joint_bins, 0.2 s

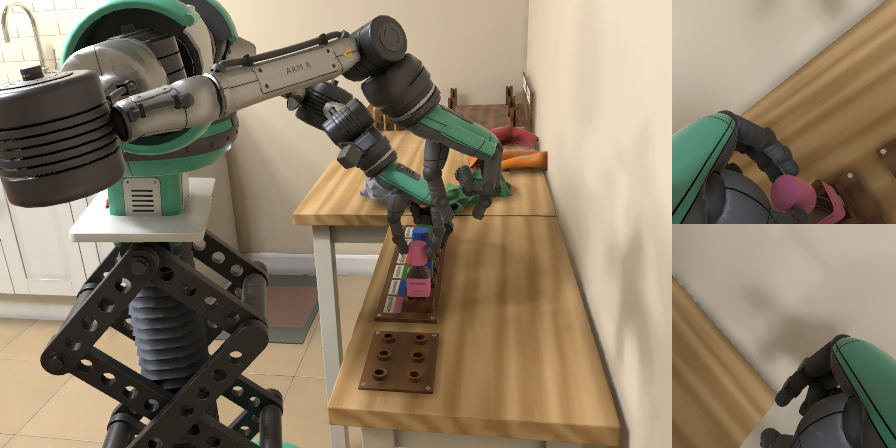R joints 104 100 -93 136 70 -65 40, 404 -330 253, 0 1 -100, 100 0 0, 11, tips 15 29 124, 15 65 126, 6 44 74, -10 40 66, -21 39 60. L joints 65 16 -84 112 26 -87 73, 395 -103 113, -1 -1 -100, -95 30 1, 27, tips 15 -26 125, 24 -67 126, 6 -68 125, -10 -40 66, -21 -40 59. Torso joints 264. Camera 199 -1050 524, 7 93 -35, 99 -10 -7

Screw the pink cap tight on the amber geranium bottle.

128 128 128 128 128 128 128 27 128 128 128 128 128 128 128 128 128 128 128 128 128 128 128 127 118 127 122 122 108 152 59 128 129 128 128 131 128 128 131 128 128 128 128 128 128 128 128
